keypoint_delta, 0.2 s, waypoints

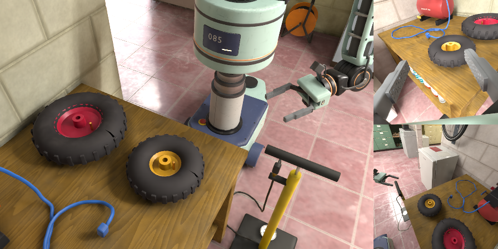R 251 566 611, -91 19 -36, -38 -4 93, 80. Camera 1412, 1 72 69, 100 -1 0

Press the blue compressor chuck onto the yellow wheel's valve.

R470500489496506521512506467
